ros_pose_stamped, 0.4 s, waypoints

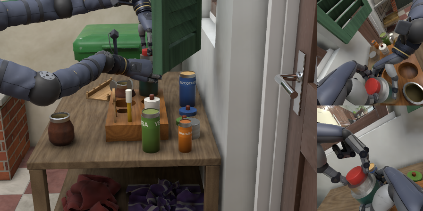R 656 242 881, 23 87 -44, 97 -26 0, 64, tips 15 7 124, 21 86 125, 4 86 125, -12 86 121, -27 82 109. L 657 240 954, -1 0 -100, -47 88 1, 35, tips 15 -19 124, 24 -69 126, 6 -69 125, -10 -42 56, -22 -41 51. Base. Camera 660 -1322 1321, 2 94 -35, 100 -3 -1
right_pose: {position: {x: 0.6562, y: 0.2416, z: 0.8805}, orientation: {x: -0.673, y: -0.516, z: -0.419, w: 0.323}}
right_gripper: {position: 0.0640}
right_thumb: {thumb_x: 0.0150, thumb_y: 0.0068, thumb_z: 0.1243}
right_index: {index_x: 0.0209, index_y: 0.0856, index_z: 0.1254}
right_middle: {middle_x: 0.0044, middle_y: 0.0859, middle_z: 0.1255}
right_ring: {ring_x: -0.0124, ring_y: 0.0856, ring_z: 0.1213}
right_little: {little_x: -0.0274, little_y: 0.0823, little_z: 0.1087}
left_pose: {position: {x: 0.6566, y: 0.2402, z: 0.9536}, orientation: {x: 0.245, y: -0.970, z: -0.002, w: 0.004}}
left_gripper: {position: 0.0351}
left_thumb: {thumb_x: 0.0145, thumb_y: -0.0187, thumb_z: 0.1242}
left_index: {index_x: 0.0240, index_y: -0.0689, index_z: 0.1256}
left_middle: {middle_x: 0.0057, middle_y: -0.0687, middle_z: 0.1251}
left_ring: {ring_x: -0.0105, ring_y: -0.0419, ring_z: 0.0562}
left_little: {little_x: -0.0219, little_y: -0.0414, little_z: 0.0511}
base: {forward: 0.0000, left: 0.0000, turn_left: 0.000}

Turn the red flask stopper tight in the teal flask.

right_pose: {position: {x: 0.6560, y: 0.2401, z: 0.8812}, orientation: {x: -0.674, y: -0.516, z: -0.418, w: 0.323}}
right_gripper: {position: 0.0489}
right_thumb: {thumb_x: 0.0168, thumb_y: 0.0368, thumb_z: 0.1203}
right_index: {index_x: 0.0200, index_y: 0.0705, index_z: 0.1244}
right_middle: {middle_x: 0.0041, middle_y: 0.0773, middle_z: 0.1245}
right_ring: {ring_x: -0.0118, ring_y: 0.0809, ring_z: 0.1208}
right_little: {little_x: -0.0273, little_y: 0.0831, little_z: 0.1087}
left_pose: {position: {x: 0.6553, y: 0.2384, z: 0.9542}, orientation: {x: 0.097, y: -0.995, z: -0.002, w: 0.003}}
left_gripper: {position: 0.0201}
left_thumb: {thumb_x: 0.0159, thumb_y: -0.0318, thumb_z: 0.1225}
left_index: {index_x: 0.0228, index_y: -0.0610, index_z: 0.1237}
left_middle: {middle_x: 0.0060, middle_y: -0.0629, middle_z: 0.1233}
left_ring: {ring_x: -0.0107, ring_y: -0.0421, ring_z: 0.0561}
left_little: {little_x: -0.0212, little_y: -0.0406, little_z: 0.0515}
base: {forward: 0.0001, left: 0.0000, turn_left: 0.000}
